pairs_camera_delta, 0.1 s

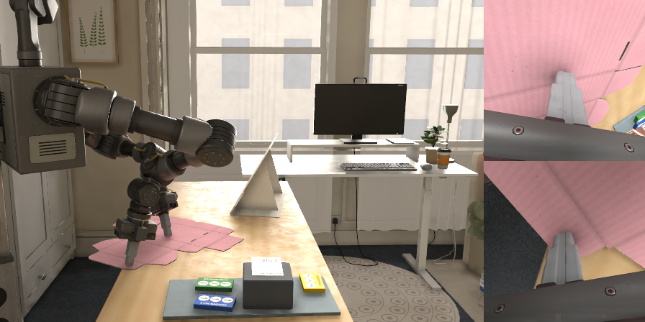R -327 292 1468, -22 97 10, 81 12 58, 0. L -249 242 1699, 26 94 -24, 72 -35 -60, 0. Base. Camera 603, 0 -98 -20

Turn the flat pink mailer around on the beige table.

R: position x=-35 y=-2 z=+17 rotation rx=-0.8 ry=+0.5 rz=+2.6 | L: position x=+0 y=+1 z=+0 rotation rx=-0.1 ry=+0.0 rz=+0.0 grip=+1 | base forward=+0 left=+0 turn_left=+0.0
